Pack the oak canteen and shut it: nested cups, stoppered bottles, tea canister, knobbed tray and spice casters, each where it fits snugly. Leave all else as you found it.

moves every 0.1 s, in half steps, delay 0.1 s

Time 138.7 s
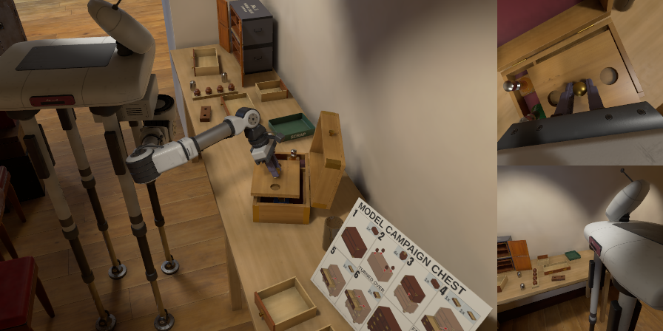C538 R513744550542590487471500404024e411705513

R507500494499500498500
R509500493
R509500493
R509500493
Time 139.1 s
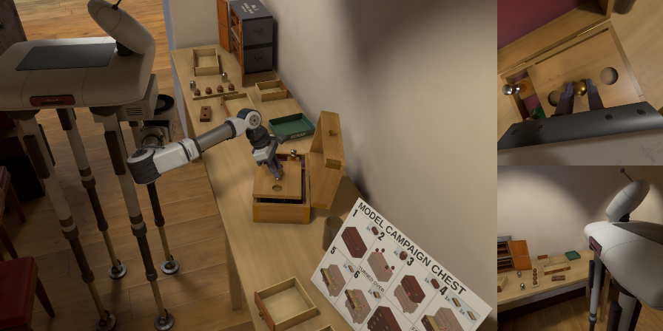C538 R515745549543589487471500404024e412705513

R507500494
R507500494
R507500494498500499500
R509500493
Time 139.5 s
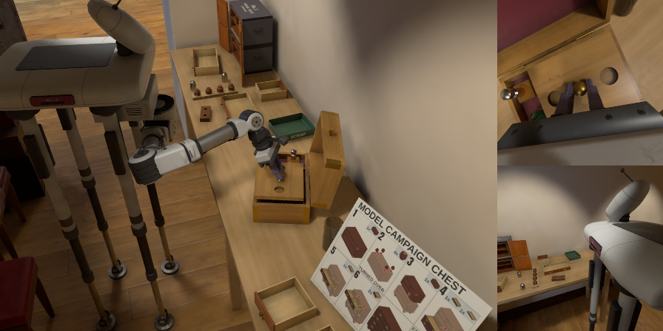C538 R517745547543589487471499404024e413705513

R507502496
R505504496
R501506498
R499508498
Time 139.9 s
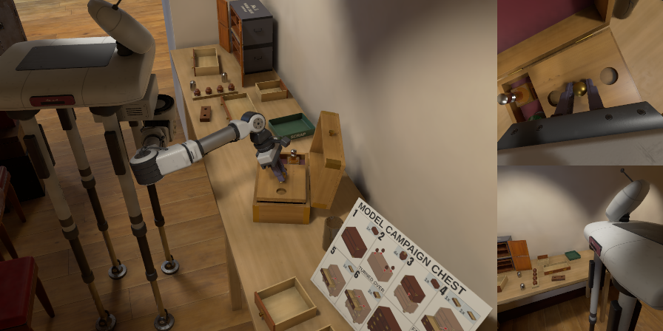C538 R518746546543589486471499404024e414706513

R500508500
R500508500
R498508501
R498508501
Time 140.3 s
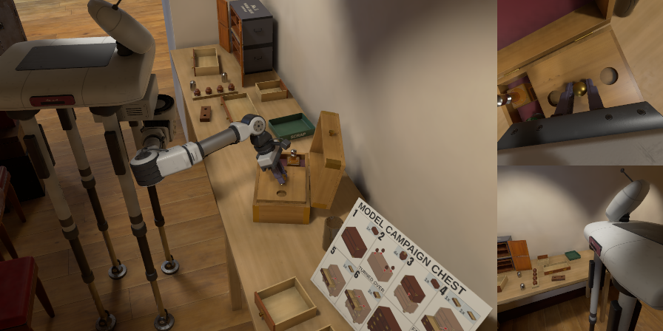C538 R518749546543589486471499404024e414707513

R500508500
R500508500
R498506501
hold
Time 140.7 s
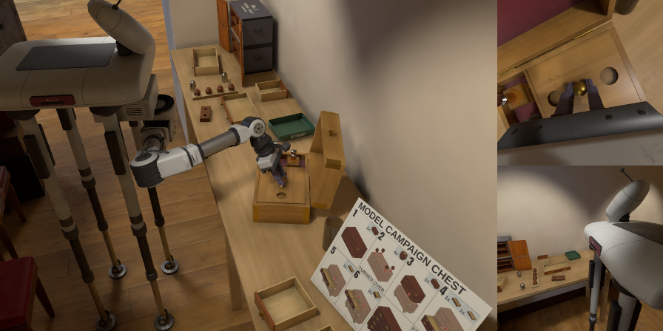C538 R518751546543589486471499404024e414708512

hold
hold
R500502500500500500510
hold
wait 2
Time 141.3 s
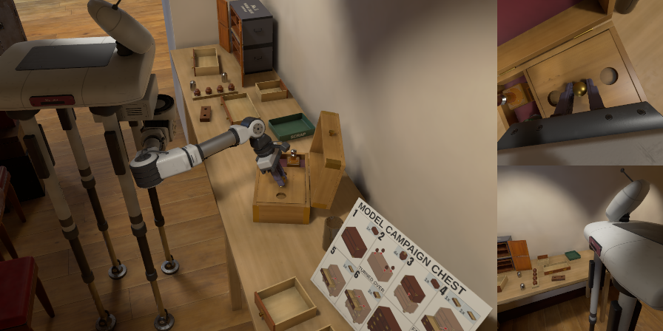C538 R518751546544589486471499404032e413708512

hold
hold
R494476502
R489448505
R482426517
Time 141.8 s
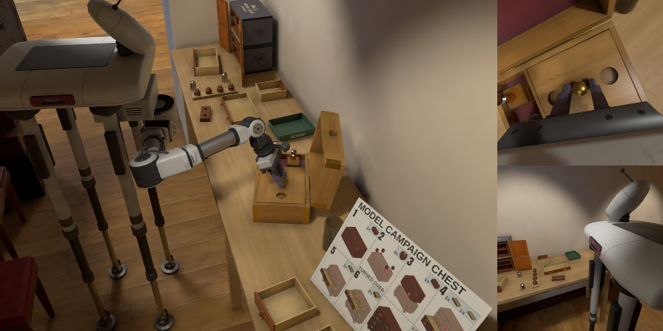C538 R518749546544589486471499404034e413708512

R477420529500498500521
R478438541500490500500
R481462551500482500500
R487482558500472500500
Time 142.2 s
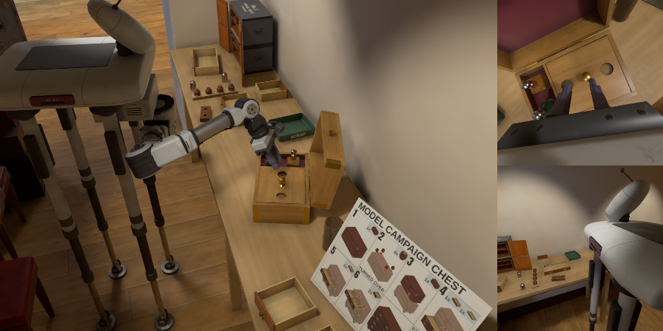C538 R513734552544589487474499403040e411700514

R488494561502464499500
R487502572502462499500
R484506583502462499500
R483506588501462498500
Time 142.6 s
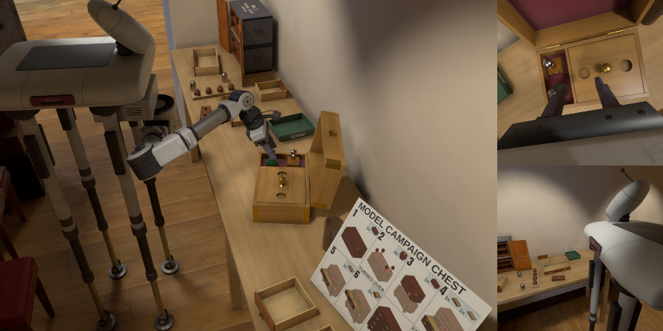C538 R510732566546589498498500400055e413702514

R481506588501462498500
R481508588502462499500
R482508590502462499500
R480508591500462500500
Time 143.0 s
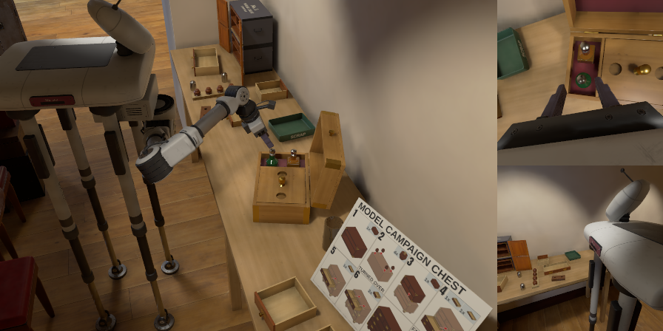C538 R507734585546588512526500403055e420705514

R476508592500462500500
R472508593502462499500
R468506594502464499500
R463508598502464499500
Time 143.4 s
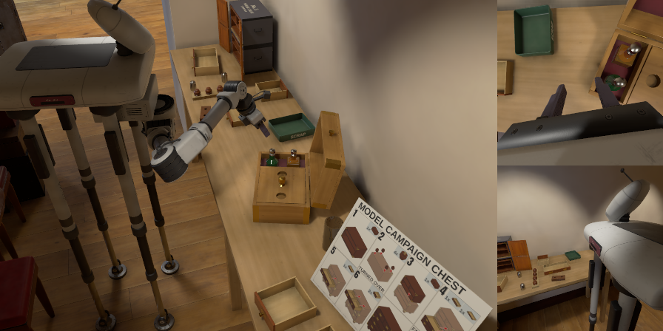C538 R502735605541588525552500415055e431706516

R459508599501462498500e568504529
R455508600501462498500
R452506603502464499500
R449508601502470499500
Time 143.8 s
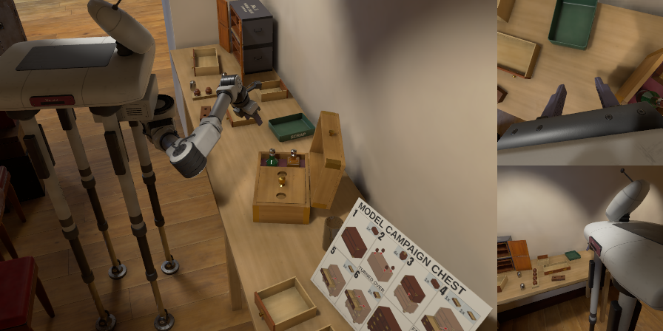C538 R493737626534587535573499432055e445705522

R447508600500480500500
R446508598500486500500
R444508597502490499500
R443508595502490499500e572472586
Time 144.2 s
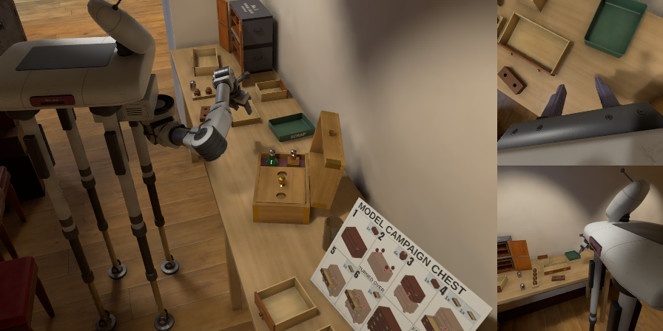C538 R482739648527587540584499446055e461698535

R443508595501490502500e584494599
R441508595501492502500e588510613
R441508593502492499500e578516624
R438506592501492498500e565510629
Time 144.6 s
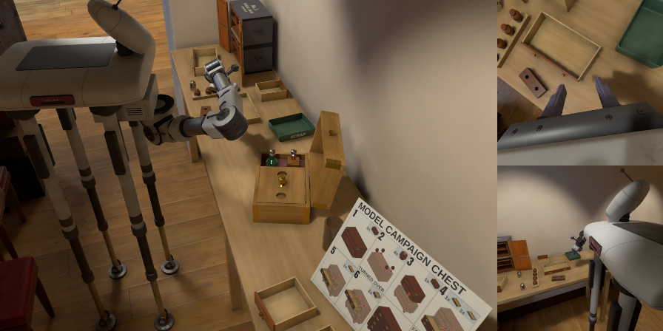C538 R470741669524587543587500451055e478694556

R437508592500492500500e552508635
R437508592500492500500e538508637
R436508591500492500500e520496631
R436506591502492499500e510502632
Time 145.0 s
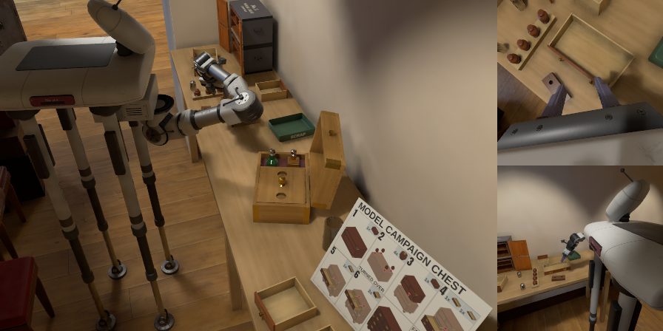C538 R456742689522587544590500456055e489696586

R434506591502492499500e506516631
R434508591502492499500e492510627
R436508591500492500500
R436506591500492500500
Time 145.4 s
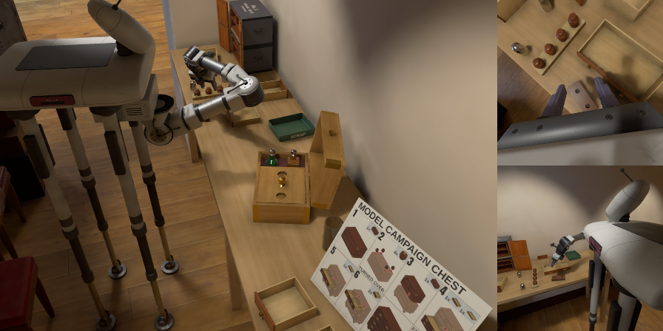C538 R442744709519587546592500462055e490697614

R436508591502492499500
R436508591502492499500
R434506591502490499500
R434506591502490499500
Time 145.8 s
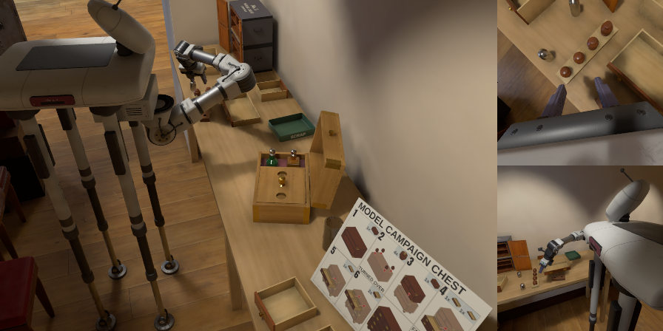C538 R428746729517587547594499467055e482696637

R438512590502490499500
R451528586
R468542578502496499500
R485546556
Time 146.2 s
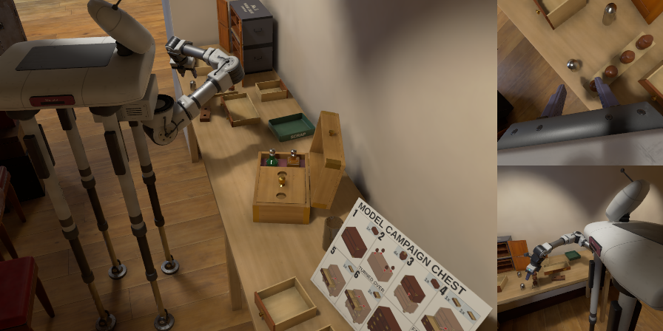C538 R415749748514587548596499473055e471698656

R498540536
R504524515
hold
R502500499
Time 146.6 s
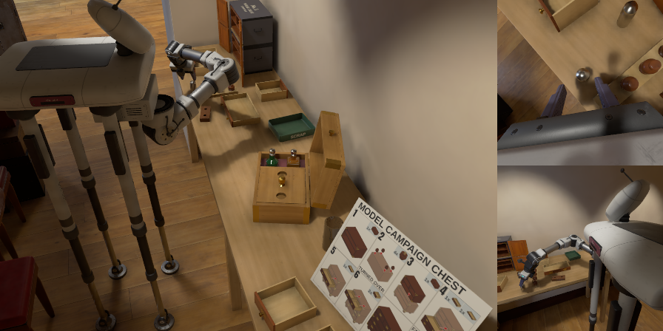C538 R413757757514586549596499474055e467703663

hold
hold
R505514509
R509530516
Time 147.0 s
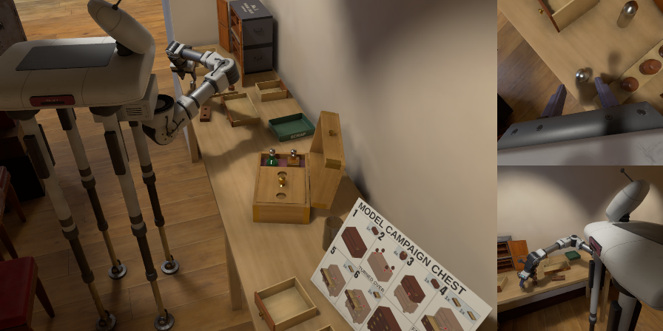C538 R414757757514586549596499474055e467704662

R510540522
R511540524
R510536520501500502500
R509530516
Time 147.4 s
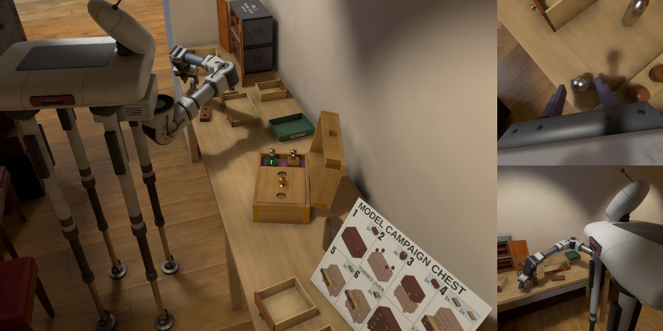C538 R416765762514586549596499474055e466708665

R505518509
hold
hold
R502498499500500500460
R502500499500500500460
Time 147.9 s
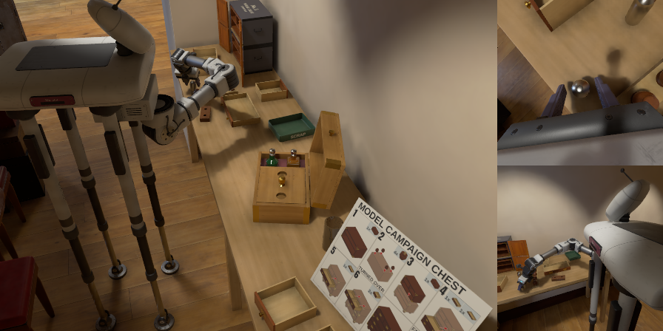C538 R417768763513586549596500474055e466711665

R500500500500500500460
hold
R500500500500500500460
R500500500500500500469
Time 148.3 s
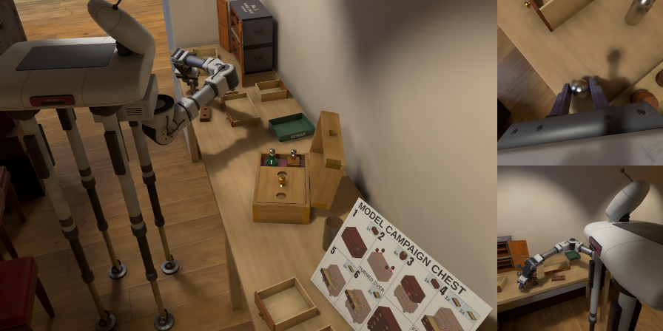C538 R417768763513586549596500474031e466711665

hold
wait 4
R501474498
R504446491
R510422476
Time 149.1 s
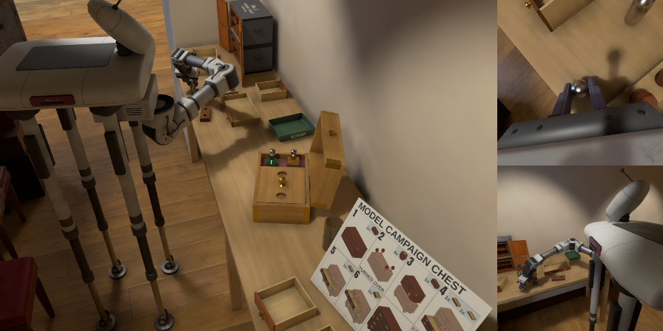C538 R417767763513586549596500474030e466710665

R520416459
R536428436498504501500
R550448418498510501500
R556466410500510500500
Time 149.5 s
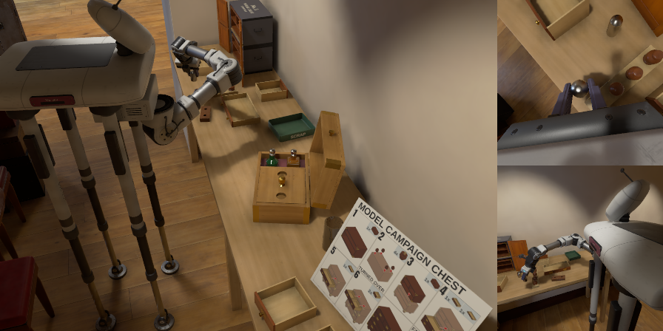C538 R421750754514586549596500473030e471701657

R559478405498510501500
R560484402498508501500
R560484402498508501500
R560484402498508501500
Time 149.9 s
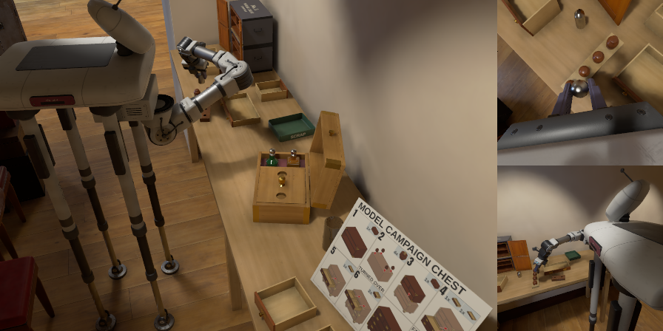C538 R434745734517586547594500466030e482696637

R558484403498510501500e534502397
R559484405500510500500
R560484404500508500500
R560484402498508501500
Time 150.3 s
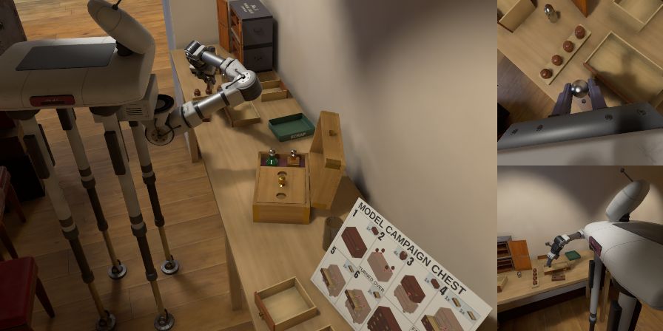C538 R446741713520586546592500460030e489696615

R560484402498508501500
R560484402498508501500
R560484402498510501500
R558484403500510500500e485534386
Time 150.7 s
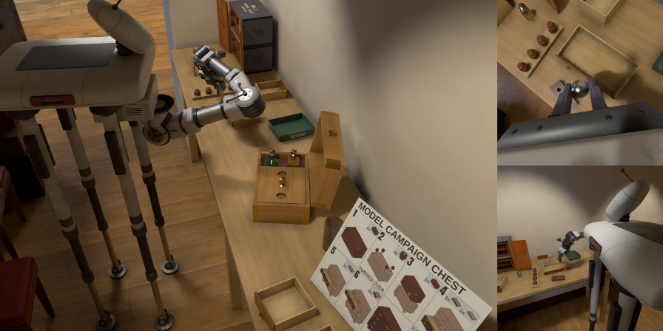C538 R459737692523587544589500455030e491698589

R558484403500508500500e478542386
R560484402498508501500e470540392
R557486401498510501500e462540394
R556486401500510500500e456544400
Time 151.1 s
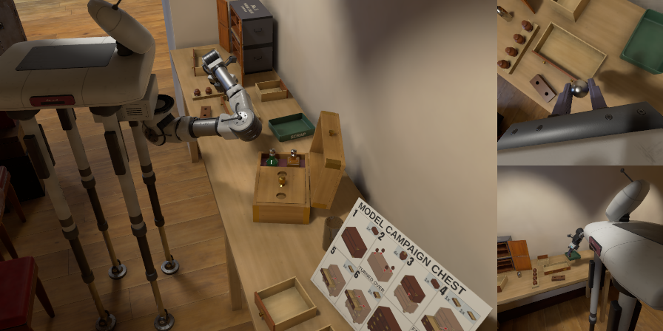C538 R471734671526587542586500449030e486706564

R557486401500512500500
R555488399498512501500
R555488399498512501500
R553490398500516500500
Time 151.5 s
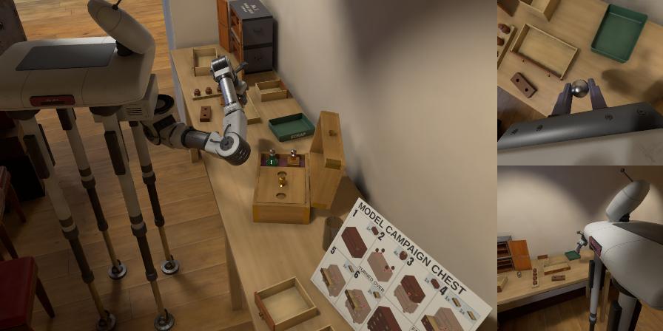C538 R483731650529587540582499442030e475715543

R552490396499522498500
R552490396499526498500e439530444
R552492396500530500500e441528452
R550496395500532500500e437524453
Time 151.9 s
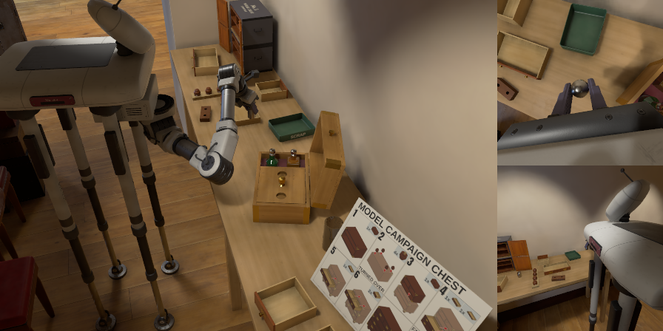C538 R494729627535587535572499431030e461723529

R545496392499534498500e437514461
R540498391499536498500e438516463
R539500394499538498500
R537502394500538500500e433494469
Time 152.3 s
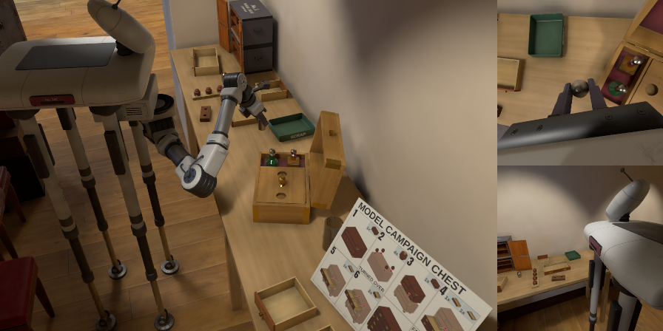C538 R504728604543587526553499415030e448728520

R533502395500538500500e425476469
R529504396499540498500
R528506401499540498500
R524508416500538500500
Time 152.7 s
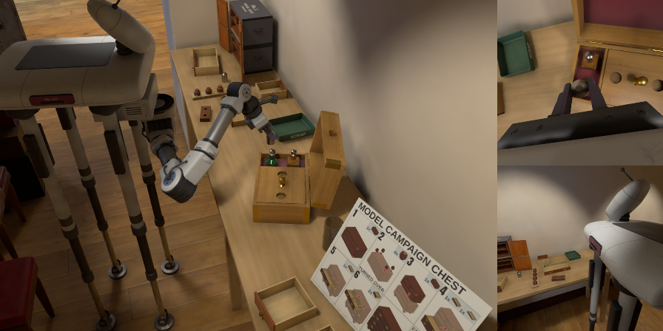C538 R511729581549586513526499403030e433726514

R521514434500536500500
R516534446499524498500
R514556453499510498500
R508560469
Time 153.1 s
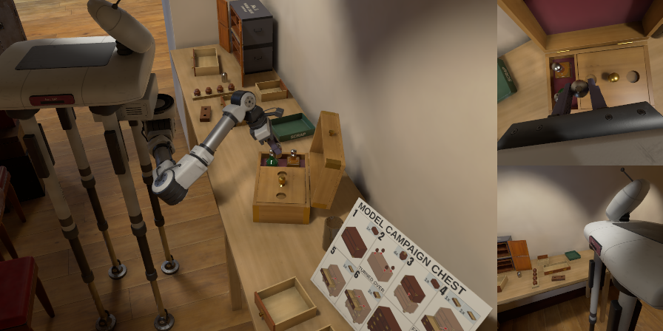C538 R515733565551586501502500400030e427727512

R503550489
R499528498
hold
hold
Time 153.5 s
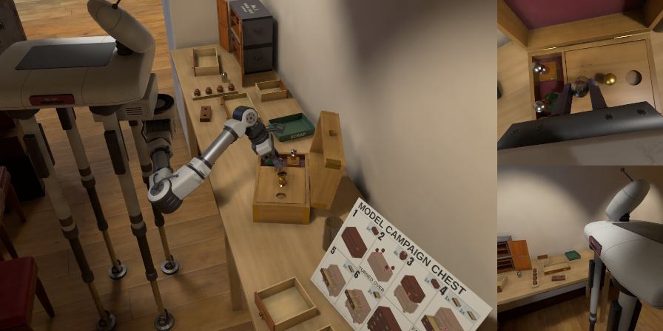C538 R517743561551586500501499400030e423734512

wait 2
R502500501
R506504500
R508506500
R506506500
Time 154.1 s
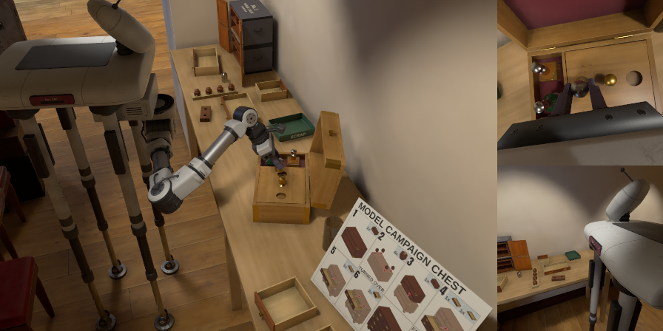C538 R517743561551586500501499400030e423735512

R506506500502500501500
R508506500
R508508500
R504508499
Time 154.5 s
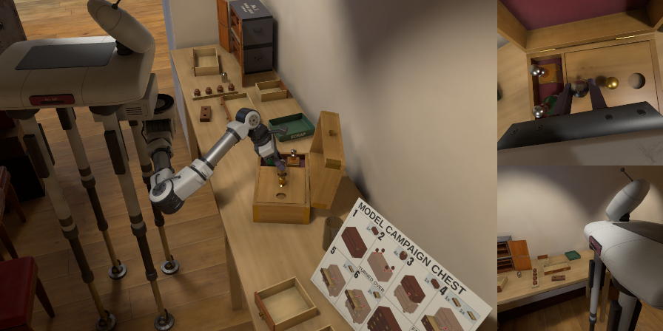C538 R519745561551586501501501400030e424735512

R502508499
R502508499
R500510500
R500510500
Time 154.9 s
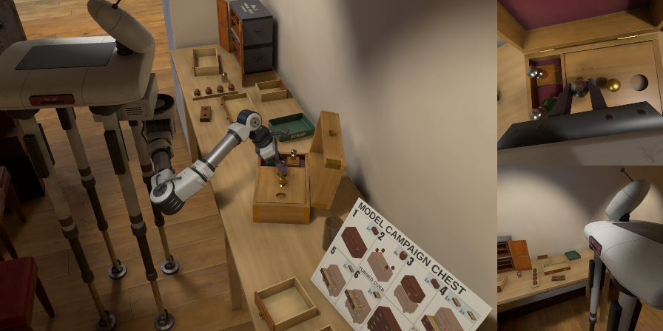C538 R520747561551586501501501400030e425736512

R500510500
R500508500
R500508500
R500510500
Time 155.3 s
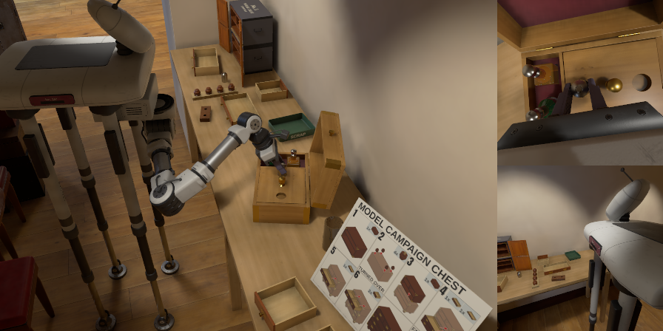C538 R520749561551586501501501400030e424738512

R500508500
hold
hold
R499500502500500500511
hold
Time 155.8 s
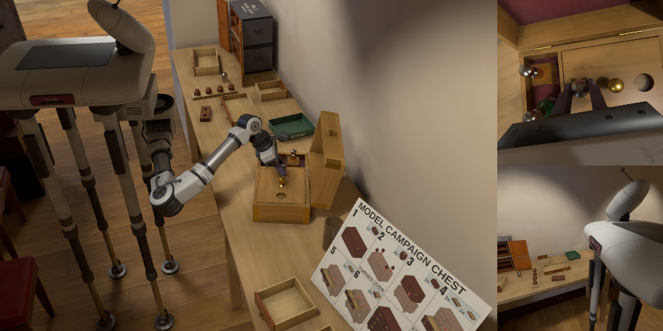C538 R520750561551586501501501400030e424739512

R500500500
hold
hold
hold
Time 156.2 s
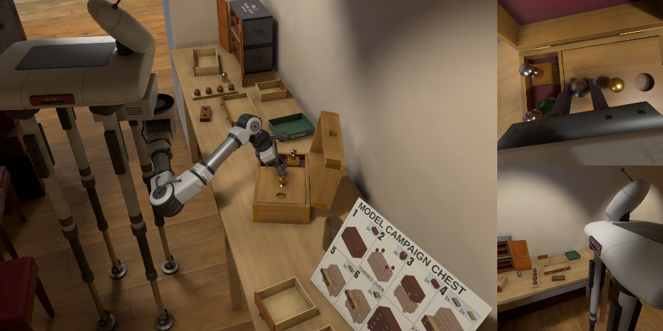C538 R520750561551586501501500400040e424739512

hold
hold
R494476500
R486450502
R475426509
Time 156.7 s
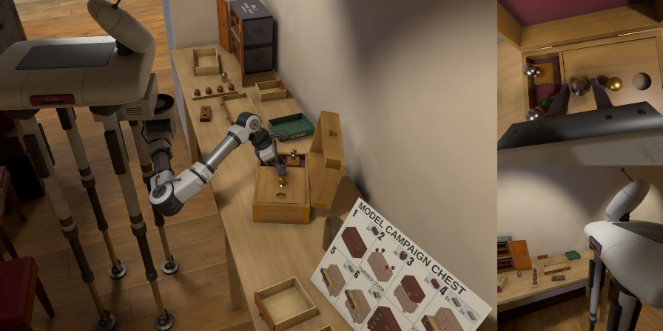C538 R519747561551586501501501400041e424737512

R469418521500498500513
R467434538500490500500
R468462550498480501500
R470486562498470501500e518502503
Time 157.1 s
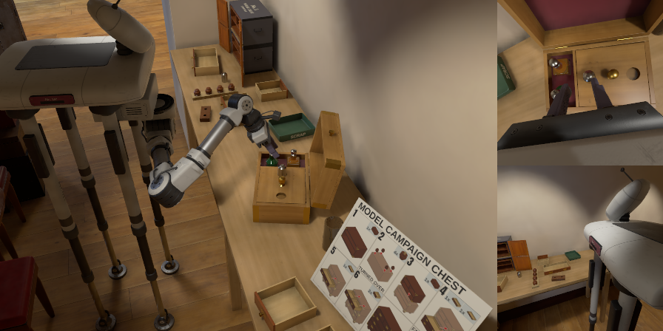C538 R512732567551586503506500400041e425728512

R469498575501464502500e524510506
R468506586501462502500e531512508
R464510593500462500500
R460512596500462500500
